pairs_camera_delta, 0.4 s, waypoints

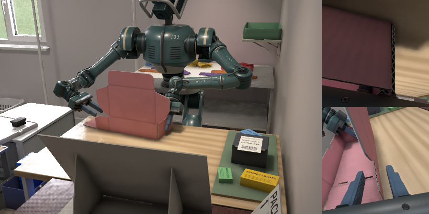R -284 22 1442, 84 50 -21, -41 32 -85, 40. L 17 93 1409, -24 94 -25, 91 13 -40, 9. Base. Camera 594, -2 -94 -34

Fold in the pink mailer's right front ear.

R: position x=-8 y=-35 z=+47 rotation rx=+4.5 ry=-3.1 rz=+9.0 | L: position x=+0 y=+0 z=+0 rotation rx=-0.2 ry=-0.3 rz=+0.4 grip=-9 | base forward=+0 left=+0 turn_left=+0.0
